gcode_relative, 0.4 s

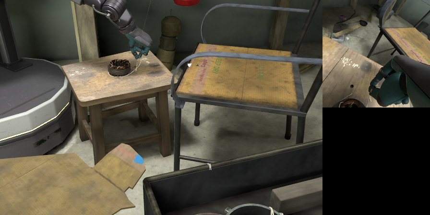R 570 287 423, -22 0 -97, 61 78 -14, 0, tips 18 43 120, 21 54 120, 5 29 74, -8 26 70, -17 29 63. Camera 1339 -636 939, -50 69 -53, 81 58 -1

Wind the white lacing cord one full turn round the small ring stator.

G91 G1 X-52.0 Y13.1 Z-10.5 A-2.1 B9.7 C12.0 S0.0
